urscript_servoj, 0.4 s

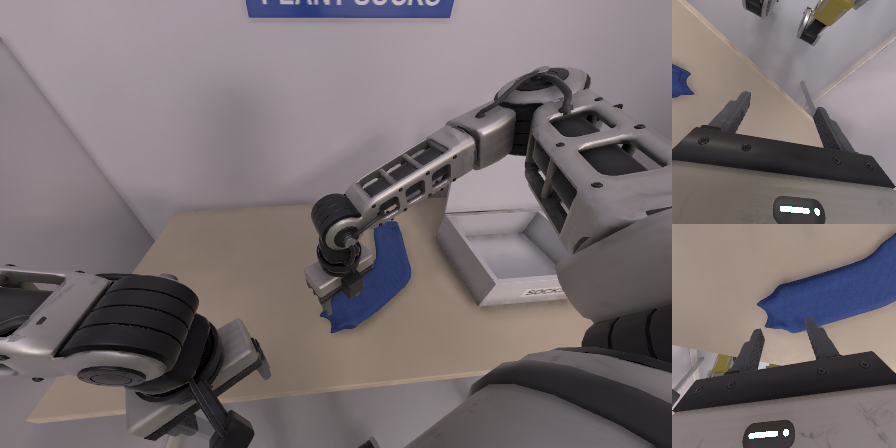R joints 103 40 -121 127 -96 69 76, 327 -150 925, 1 -5 -100, 17 -98 5, 59. L joints 101 24 -109 136 86 -73 122, 247 61 957, 0 0 -100, -19 98 0, 89. Torso joints 452. Base. Head -26 41. Camera 116 -37 1333, 68 -33 -66, -43 -90 0
servoj([1.8008, 0.7000, -2.1059, 2.2209, -1.6773, 1.2088, 1.3224]) # right
rq_move(119) # right
servoj([1.7620, 0.4170, -1.9057, 2.3706, 1.5073, -1.2655, 2.1213]) # left
rq_move(50) # left
set_torso([0.452])
set_base([0.000, 0.000, 0.0000])
set_head([-0.4496, 0.7194])

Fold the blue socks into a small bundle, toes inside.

servoj([1.6985, 0.6579, -2.1535, 2.1641, -1.8012, 1.1593, 1.3290]) # right
servoj([1.7619, 0.4158, -1.9053, 2.3709, 1.5073, -1.2657, 2.1226]) # left
set_base([0.000, 0.000, 0.0004])
set_head([-0.4482, 0.7185])
